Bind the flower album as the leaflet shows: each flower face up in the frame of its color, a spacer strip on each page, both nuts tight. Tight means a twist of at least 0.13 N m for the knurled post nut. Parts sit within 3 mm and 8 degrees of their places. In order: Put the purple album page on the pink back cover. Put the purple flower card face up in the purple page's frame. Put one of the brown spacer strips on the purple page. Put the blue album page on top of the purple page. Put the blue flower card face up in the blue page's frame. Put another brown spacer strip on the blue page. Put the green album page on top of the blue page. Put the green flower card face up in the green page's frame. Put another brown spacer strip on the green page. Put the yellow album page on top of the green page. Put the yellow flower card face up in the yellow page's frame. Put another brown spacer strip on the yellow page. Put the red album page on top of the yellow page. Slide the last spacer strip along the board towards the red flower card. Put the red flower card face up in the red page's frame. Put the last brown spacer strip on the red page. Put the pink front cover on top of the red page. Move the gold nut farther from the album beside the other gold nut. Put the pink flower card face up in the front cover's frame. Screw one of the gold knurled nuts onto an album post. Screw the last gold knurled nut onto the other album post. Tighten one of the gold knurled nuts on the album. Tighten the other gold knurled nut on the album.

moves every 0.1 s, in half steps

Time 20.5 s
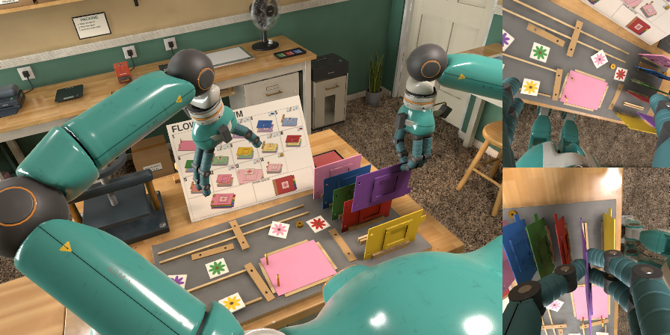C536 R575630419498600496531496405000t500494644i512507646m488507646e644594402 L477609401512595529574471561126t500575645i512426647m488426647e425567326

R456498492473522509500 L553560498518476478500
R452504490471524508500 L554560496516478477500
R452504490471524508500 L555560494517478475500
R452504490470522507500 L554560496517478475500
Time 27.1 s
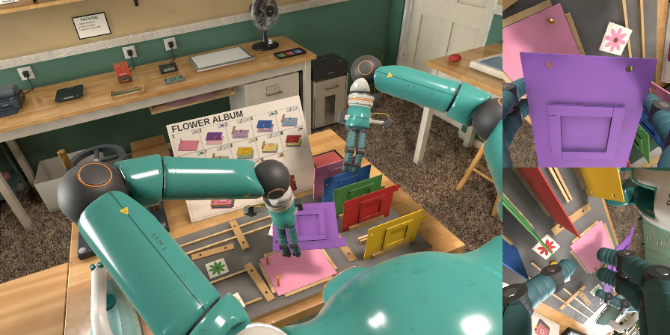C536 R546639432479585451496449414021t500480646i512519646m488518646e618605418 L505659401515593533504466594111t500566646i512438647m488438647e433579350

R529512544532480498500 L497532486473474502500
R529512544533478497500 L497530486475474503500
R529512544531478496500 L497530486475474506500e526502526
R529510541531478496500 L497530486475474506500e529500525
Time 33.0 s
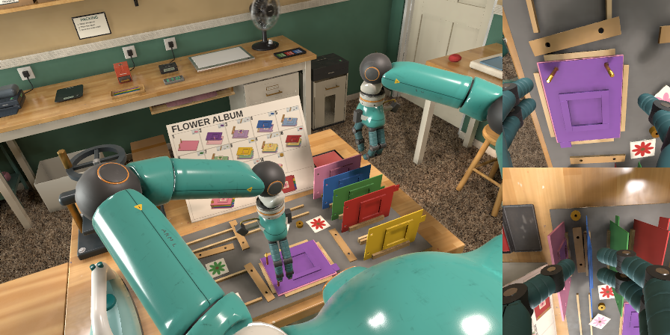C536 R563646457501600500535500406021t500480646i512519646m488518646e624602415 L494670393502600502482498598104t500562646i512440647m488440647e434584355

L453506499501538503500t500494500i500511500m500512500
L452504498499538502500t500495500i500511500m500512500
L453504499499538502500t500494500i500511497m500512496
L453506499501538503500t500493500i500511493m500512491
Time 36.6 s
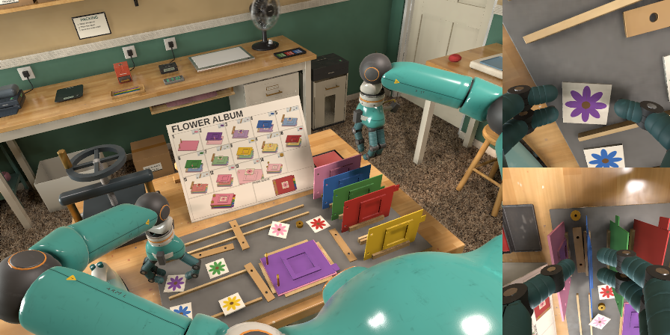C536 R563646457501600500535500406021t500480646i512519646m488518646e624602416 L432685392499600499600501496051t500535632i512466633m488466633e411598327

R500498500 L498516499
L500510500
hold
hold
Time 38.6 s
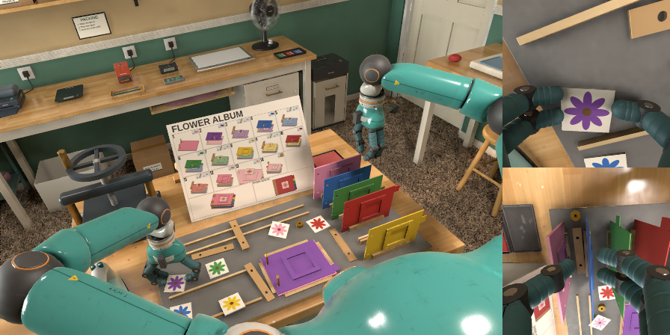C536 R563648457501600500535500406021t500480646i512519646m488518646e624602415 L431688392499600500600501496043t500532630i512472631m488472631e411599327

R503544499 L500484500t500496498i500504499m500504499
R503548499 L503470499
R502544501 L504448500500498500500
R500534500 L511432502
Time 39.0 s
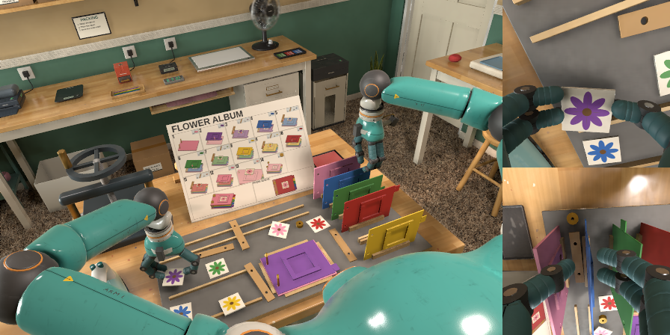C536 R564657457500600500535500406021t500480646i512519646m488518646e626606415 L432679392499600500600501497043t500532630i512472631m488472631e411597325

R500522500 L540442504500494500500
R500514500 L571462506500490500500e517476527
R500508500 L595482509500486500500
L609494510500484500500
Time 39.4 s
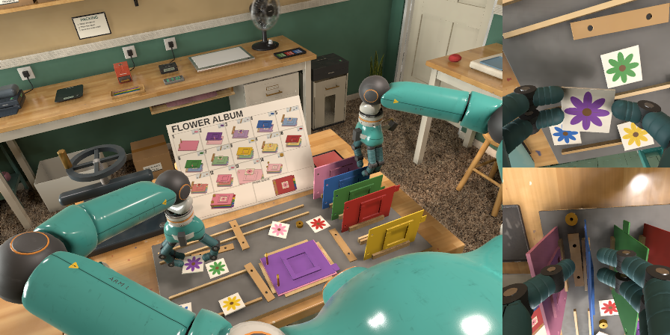C536 R564660457500600500535500406021t500480646i512519646m488518646e626608416 L448672393498600500600502505043t500532630i512472631m488472631e414592329

L613500511498484499500
L613502511498486499500
L615502512500486500500e548490572
L615500512500484500500e555488571
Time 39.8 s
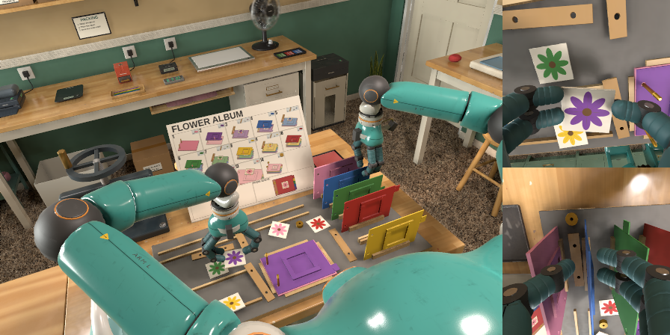C536 R564660457500600500535500406021t500480646i512519646m488518646e626608416 L473672396498600499599502516043t500532630i512472631m488472631e422590344

L614500509498482499500e560492570
L614500509499484497500e565494566
L613502511501484498500
L609504510501484498500
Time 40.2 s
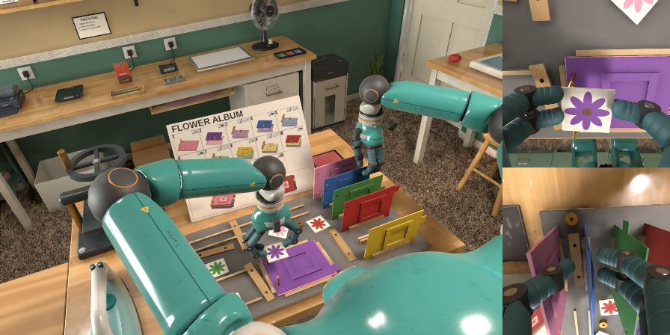C536 R564660457500600500535500406021t500480646i512519646m488518646e626608415 L497672398498600499596502529043t500532630i512472631m488472631e437589359

L594520508500488500500
L571536506500490500500
L538546502
L512544500501498498500
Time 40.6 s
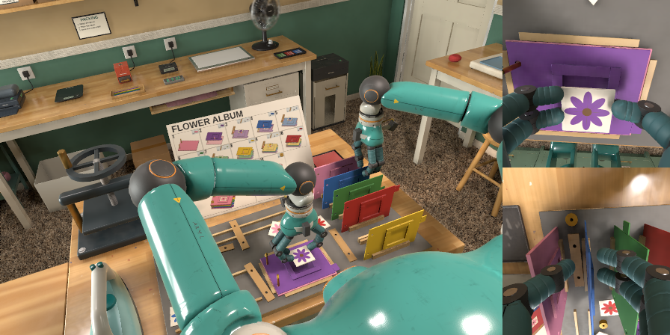C536 R564660457500600500535500406021t500480646i512519646m488518646e626608415 L510680399498600499594502534043t500532630i512472631m488472631e449593368

L500526500
L499508502
hold
hold
Rt500505500i500497501m500497501 L498504499
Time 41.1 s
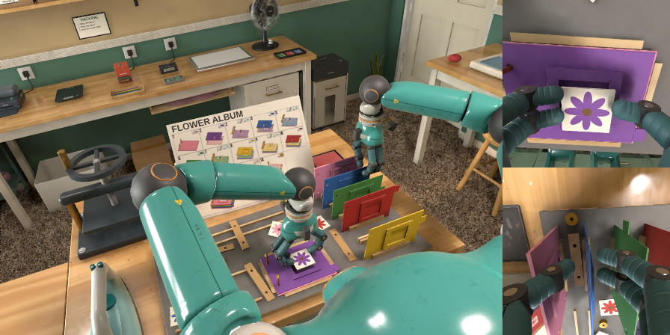C536 R564660457500600500535500406021t500480646i512519646m488518646e626608415 L510682399498600499594502534043t500532630i512472631m488472631e449595369

Rt500506500i500496501m500496501 L496508500
Ri500496500m500495500 L494512499
Rt500506500i500494500m500494500 L496512500
Rt500506500i500494500m500494500 L497510501500502500500
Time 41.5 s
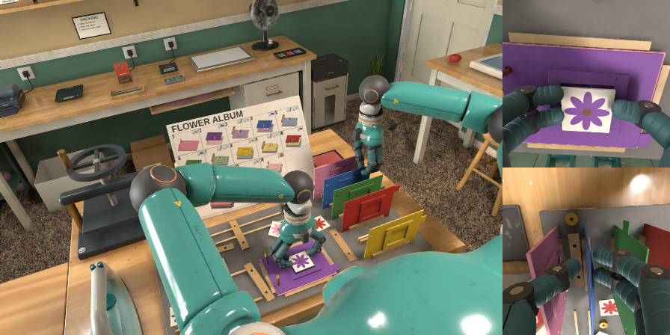C536 R564660457500600500535500406012t500485646i512515647m488515647e626608415 L509684399499600499594502534043t500532630i512472631m488472631e448596369

Rt500506500i500495500m500494500 L499506502
Rt500506500i500494500m500494500
Ri500494500m500494500
Rt500501499i500497499m500498499
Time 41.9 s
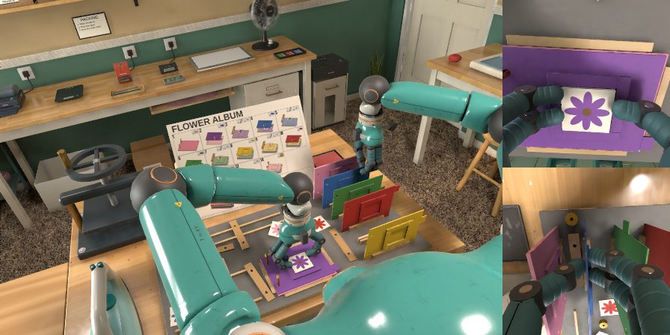C536 R564660457500600500535500406000t500492646i512508647m488508648e626608415 L509685399499600499594502534043t500532630i512472631m488472631e448597369

Rt500510495i500494497m500492496
Rt500519489i500488493m500486492 Lt500497499i500503499m500503499
Rt500525485i500483491m500482490 Lt500499500i500501500m500501500
Rt500523486 Lt500501500i500499500m500499500
Rm500482491 Lt500502500i500498500m500498500
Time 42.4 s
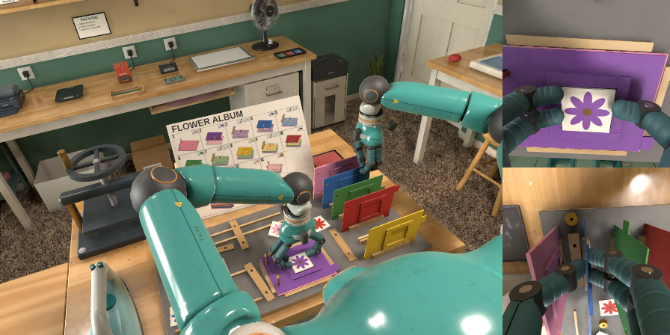C536 R564660457500600500535500406000t500494645i512507646m488507646e626608415 L509685399499600499594502534043t500532630i512472631m488472631e448597369

Lt500504501i500496500m500496500
Lt500503502i500495502m500495502
hold
Lt500501501
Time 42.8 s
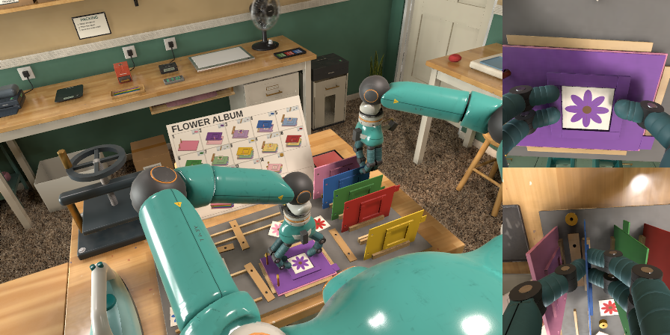C536 R564660457500600500535500406000t500494645i512507646m488507646e626608415 L509685399499600499594501534050t500535631i512468632m488468632e448597369

hold
L498490499
L497476498t500501501i500498501m500498501
L487456494500496500500t500500501i500499500m500499500e487466483
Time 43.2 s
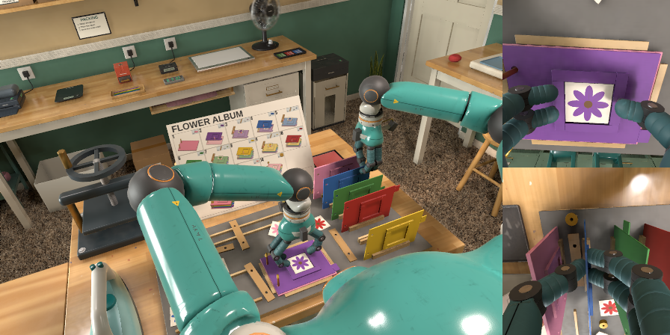C536 R564660457500600500535500406000t500494645i512507646m488507646e626608416 L508681399499600499594502534052t500535632i512466633m488466633e447595368

L472450485502494501500
L445464471505490503500t500499500
L421484461505486503500
L411496457506484501500
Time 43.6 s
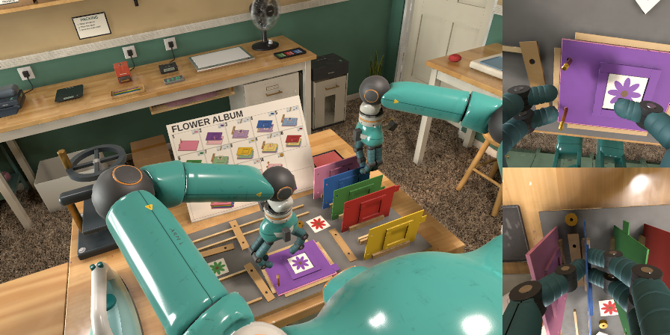C536 R564660457500600500535500406000t500494645i512507646m488507646e626608415 L495675392497600503591502542051t500535632i512466633m488466633e438588360

L416504458507486504500
L437508468505490503500
L462510481502492501500e476496471
L484506492
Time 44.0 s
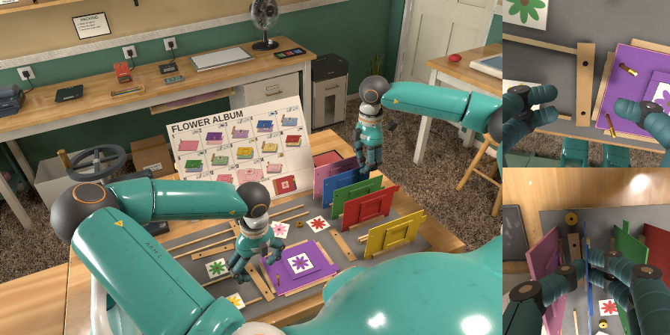C536 R563660457500600500535500406000t500494645i512507646m488507646e626608415 L484676387496600506588501548051t500534632i512466633m488466633e427587349

hold
L500500500
hold
Lt500496498i500504498m500504498
L500502500t500488498i500512498m500512498
L499504502t500492499i500508499m500508499
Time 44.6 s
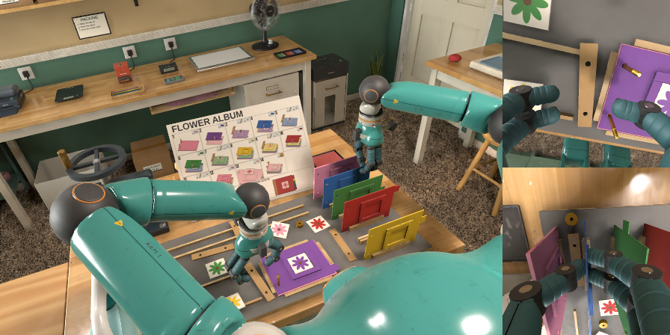C536 R564660457500600500535500406000t500494645i512507646m488507646e626608415 L483677386495600505587501549043t500530631i512470632m488470631e427587349

L499506502t500501499i500501499m500501499
L500508500t500497499i500503499m500503499
L502514497502500501500t500497499i500502499m500502499
L503520495t500493498i500505499m500504499
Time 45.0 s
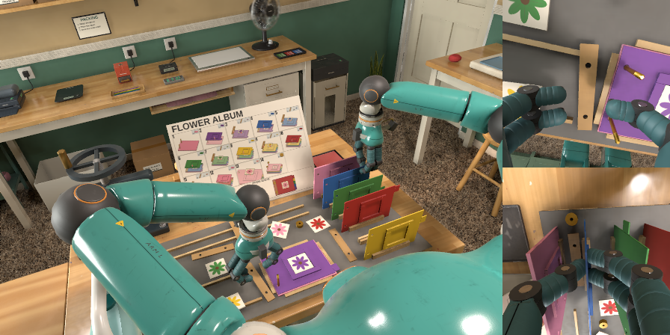C536 R564660457500600500535500406000t500494645i512507646m488507646e626608415 L483678386495600506587501549033t500525630i512475631m488475630e427588349

L503528495i500503499m500503499
L500534496t500498499
L499532497
L498524499t500503501i500500501m500500501
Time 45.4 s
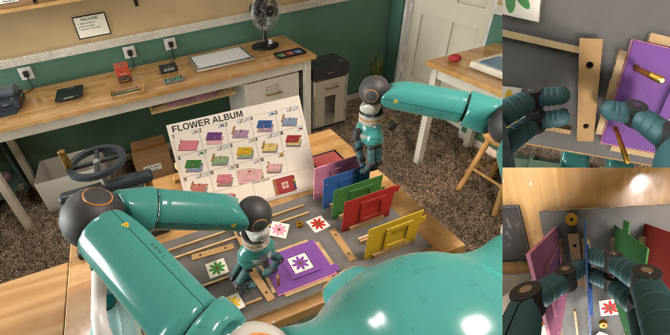C536 R564660457500600500535500406000t500494645i512507646m488507646e626608415 L483685385495600506587502549027t500521628i512478630m488478630e427592351

L499514502t500501500i500502500m500501500
L499510502t500501501i500500501m500500501
Lt500497500i500502500m500502500
Lt500500501i500500501m500500501
hold
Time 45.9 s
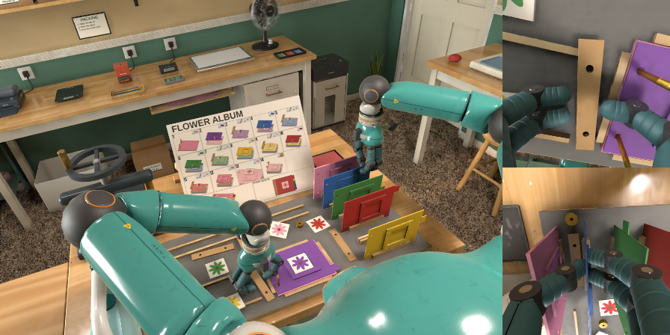C536 R564660457500600500535500406000t500494645i512507646m488507646e626608415 L483687386495600506587501549026t500522629i512479631m488478631e427594352

hold
L500500500t500493501i500509500m500508500
Lt500490501i500505500m500511500
L500500500i500506500m500506500
Lt500503500i500501499m500501499
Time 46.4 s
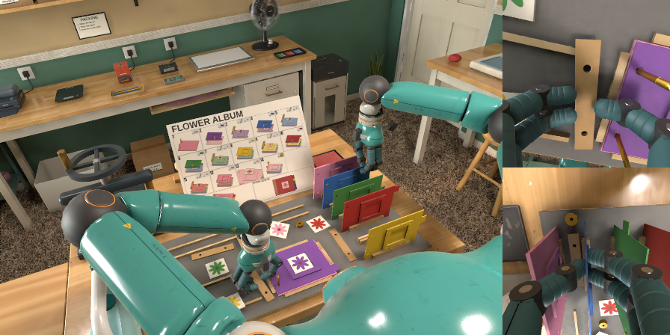C536 R564660457500600500535500406000t500494645i512507646m488507646e626608415 L483687386495600506587501549015t500516630i512483631m488484632e427593352

Lt500502498i500503498m500502498
Lt500500498i500504498m500503498
Lt500498498m500502499
Lt500497499m500502500
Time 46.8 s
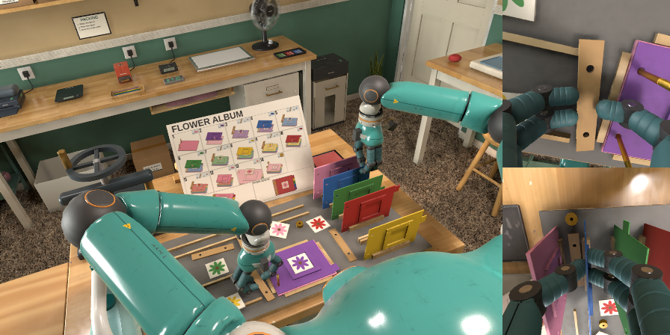C536 R564660457500600500535500406000t500494645i512507646m488507646e626608415 L483687386495600506587501549015t500518629i512486630m488485630e427594352

hold
Lm500502500
Lt500497499i500503500
hold
Li500503499m500502499
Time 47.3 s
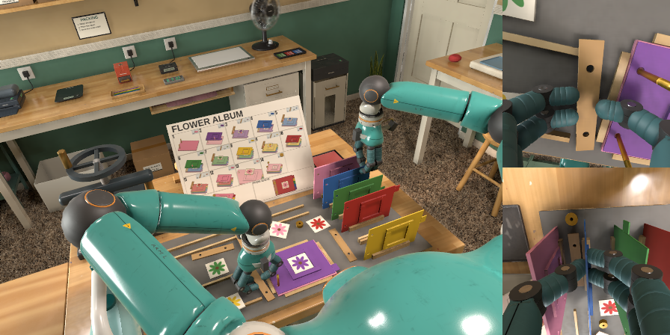C536 R564660457500600500535500406000t500494645i512507646m488507646e626608415 L483687386495600506587501549014t500517629i512486631m488486631e427594352

L500498500
L500494500
L500488500m500502500
L500478500
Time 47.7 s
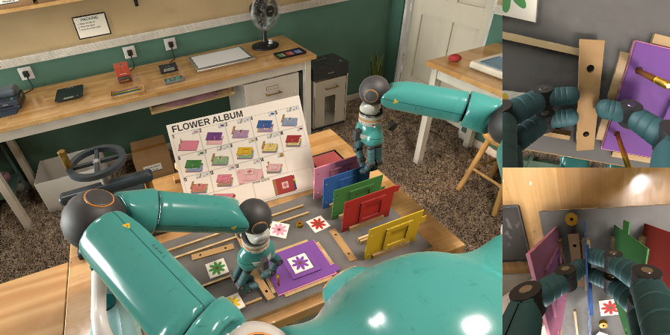C536 R564660457500600500535500406000t500494645i512507646m488507646e626608415 L483686386495600506587501549014t500517629i512486630m488486630e427593351

L505460503500502500500
L510436506498504499500i500502499e506460490
L526436516496510495500
L547458531494518491500
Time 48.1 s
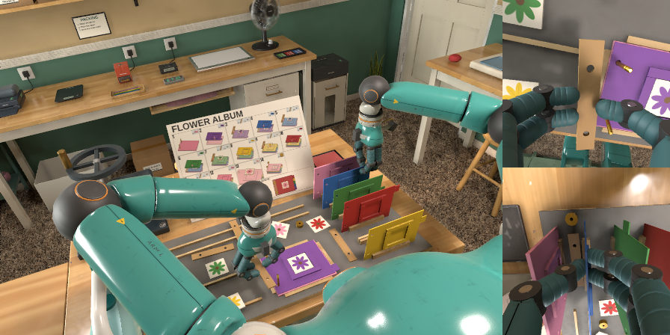C536 R564660457500600500535500406000t500494645i512507646m488507646e626608416 L486674387497600505589500545014t500517630i512486630m488486631e428586350

L552486537494522491500
L542508528494518491500
L525516517497510493500
hold
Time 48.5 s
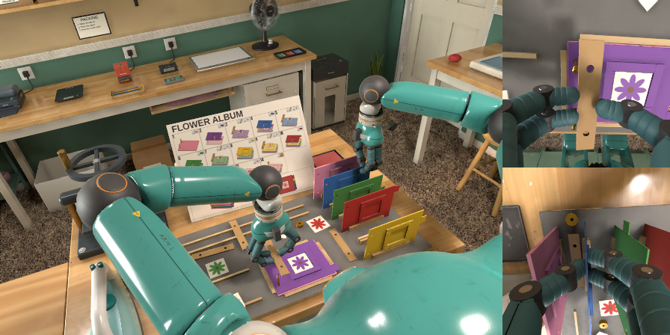C536 R564660457500600500535500406000t500494645i512507646m488507646e626608416 L495674393503600501594497534014t500517630i512486630m488486631e433589356

L502502501
hold
hold
L493502493
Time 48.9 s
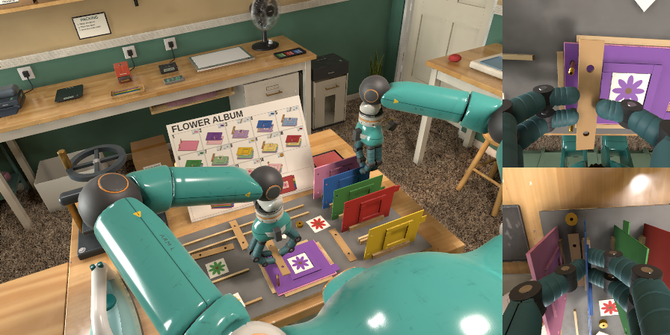C536 R564660457500600500535500406000t500494645i512507646m488507646e626608416 L495674393503600501594496534014t500517630i512486630m488486631e433589356

L487502487
L486502484
L488502488
L491502492
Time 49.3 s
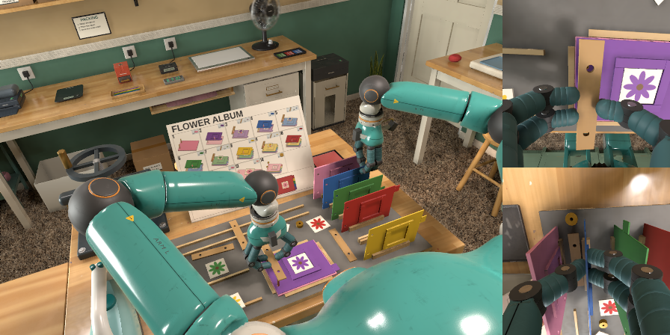C536 R564660457500600500535500406000t500494645i512507646m488507646e626608416 L492675390503600502594496534014t500517630i512486630m488486631e431589354

hold
L498504499
L500506500
L500506500
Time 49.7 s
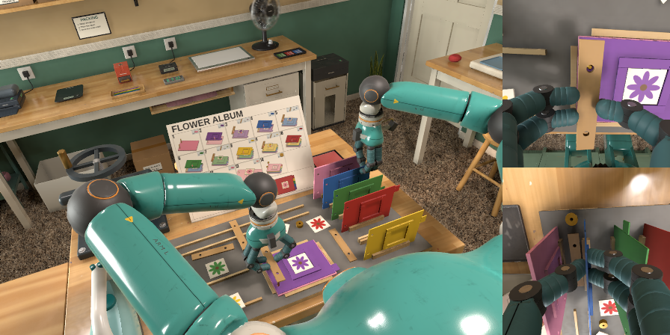C536 R564660457500600500535500406000t500494645i512507646m488507646e626608416 L492676390503600501594496534014t500517630i512486630m488486631e430590354

L500506500
L500508500
L500510500
L500516500
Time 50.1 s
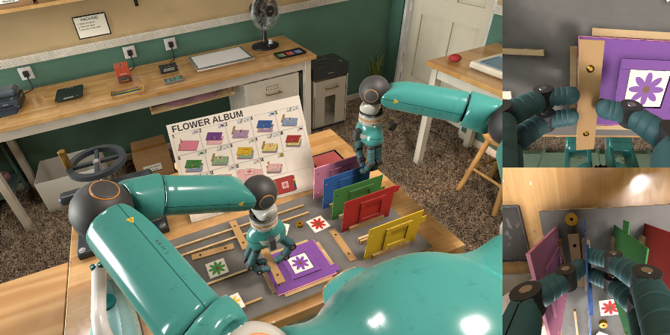C536 R564660457500600500535500406000t500494645i512507646m488507646e626608416 L492678390503600501594496534014t500517630i512486630m488486631e430591354

L500524500
L500526500e505508508
L500526500
L500526500
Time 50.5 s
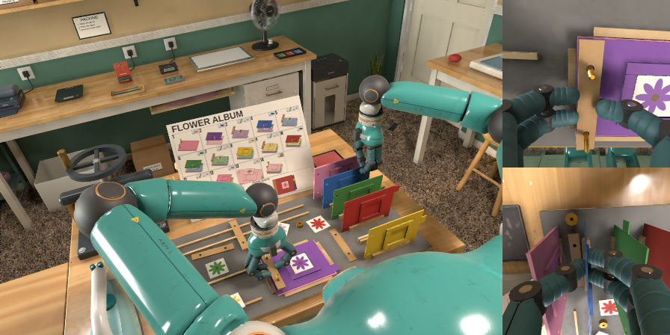C536 R564660457500600500535500406000t500494645i512507646m488507646e626608416 L492683390503600501594496534014t500517630i512486630m488486631e431593355

L498526499
L500516500
hold
hold
hold
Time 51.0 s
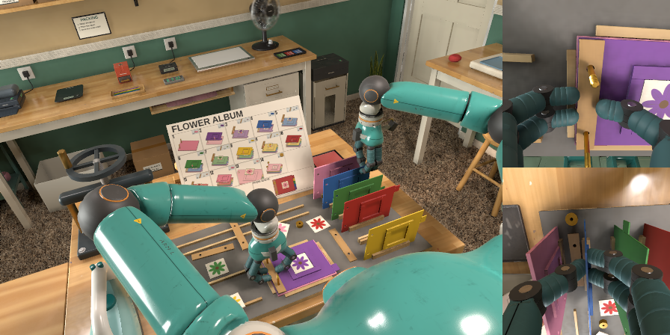C536 R564660457500600500535500406000t500494645i512507646m488507646e626608416 L492686390503600501594496534014t500517630i512486630m488486631e431595356

R500488500 Lt500499499i500501500m500501500
R500474500 Lt500500501i500501500m500501500
R500448500 Lt500502500i500498500m500498500
R500424500 Lt500503500i500497500m500497500
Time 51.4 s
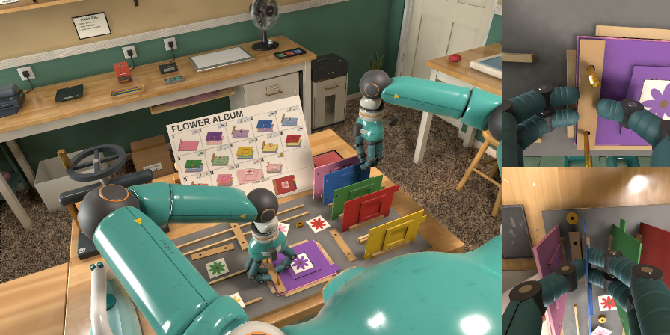C536 R564654457500600500535500406000t500494645i512507646m488507646e625606416 L492686390503600501594496534015t500518630i512486631m488486631e431595356

R500402500 L500498500t500504500i500495500m500495500
R499396497498502499500e482450496 L500496500t500509500i500489500m500489500
R494410491493506500500e478444494 L500484500t500515502i500482503m500482503
R487432480489510503500e479444492 L500472500t500516509i500476515m500476514
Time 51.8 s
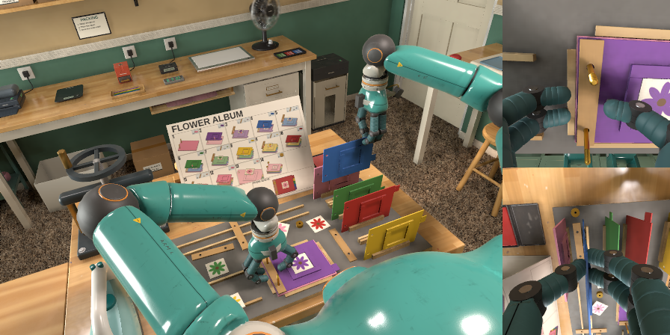C536 R563633456499600498533498406000t500494645i512507646m488507646e622595415 L492684390503600502594496534035t500527630i512475631m488475632e431594356

R476466466481516505500e482464496 L500454500t500522515i500477515m500478514
R469490455472520507500e485488502 L498438499502498501500t500525512i500473510m500473510
R467506451470524507500 L497434498507492497500t500528507i500478504m500478504
R468506450470524507500 L494438494511484493500t500526502i500478502m500478502
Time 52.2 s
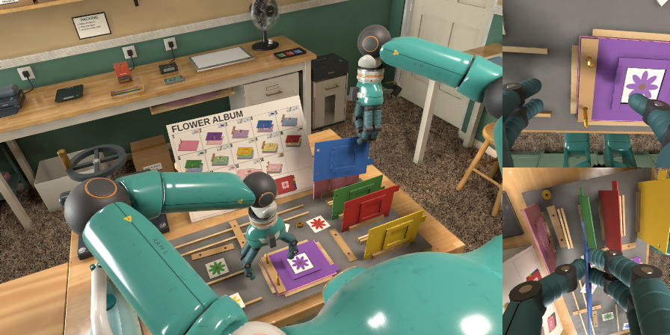C536 R558629449495599484522485404000t500494645i512507646m488507646e618591415 L492674390503600503594496535088t500552645i512447647m488447646e429588352

R466502449470524507500 L491438492516478489500t500518500
R466504449469524509500 L489442491520474487500i500490499m500490499
R466504449470524507500 L489444491521470485500t500503499m500495499
R468504450468524506500 L489444491521470485500e473474434
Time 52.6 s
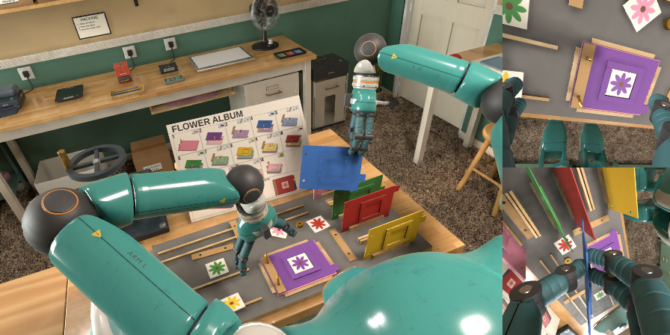C536 R549630436484591462503462407000t500494645i512507646m488507646e618594416 L490660389511597519584480551126t500575646i512428647m488428647e422582339

R466504449466522502500 L489444491519472484500
R465502450465520500500 L491446492519472481500
R465504450465518500500 L499450497518474478500
R465502450465518500500t500522488m500481490 L510452506518474478500
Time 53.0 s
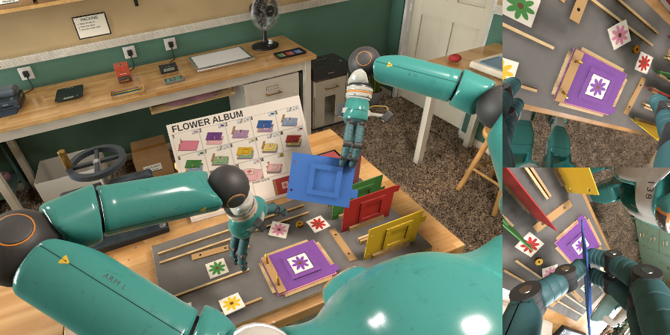C536 R542630424476579444490440420000t500494645i512507646m488507646e617598417 L488648388518591536567461563126t500575645i512427647m488426647e417579325

R466502449466518498500 L527460521516474477500
R468502450466518498500 L543466533517476475500
R468508452466518498500 L551470539518476474500
R471516459469516500500 L550472538516478474500e516494531
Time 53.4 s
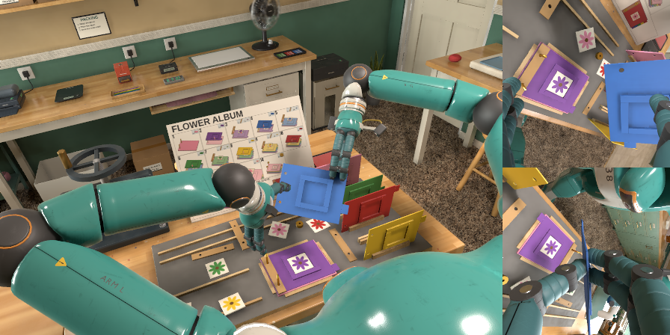C536 R534631413469564429479423440000t500494645i512507646m488507646e617602418 L496640394525582552546443568126t500575645i512427647m488426647e418578327

R482532472481510500500 L539478529513482480500e517492527
R494544487491506499500 L528482520509486485500
R498534496 L514492511
hold
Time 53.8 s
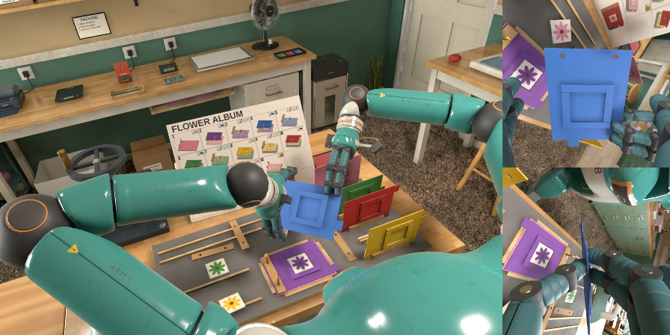C536 R532638409466557425475418449000t500494645i512507646m488507646e619608418 L503636399528575560532434568126t500575645i512427647m488426647e421577331

hold
hold
hold
hold
